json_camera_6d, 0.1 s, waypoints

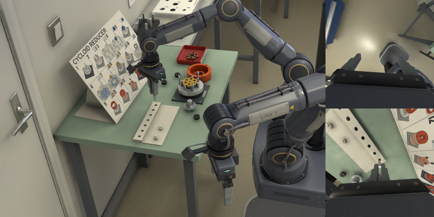R -34 -67 1908, 9 79 61, -67 -41 63, 8. L 159 206 1330, 9 79 61, -19 -59 79, 110. Base. Camera 1186, -9 -79 -61
{"right": {"position": [-0.034, -0.067, 1.908], "rotation": [-0.741, 0.461, -0.488, -0.665, -0.408, 0.625], "gripper": 0.008}, "left": {"position": [0.159, 0.206, 1.330], "rotation": [-0.978, 0.186, -0.094, -0.187, -0.589, 0.786], "gripper": 0.110}, "base": [0.000, 0.000, 0.000]}

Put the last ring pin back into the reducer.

{"right": {"position": [-0.033, -0.103, 1.887], "rotation": [-0.741, 0.462, -0.487, -0.665, -0.405, 0.627], "gripper": 0.000}, "left": {"position": [0.159, 0.206, 1.330], "rotation": [-0.978, 0.186, -0.094, -0.187, -0.589, 0.786], "gripper": 0.110}, "base": [0.000, 0.000, -0.001]}
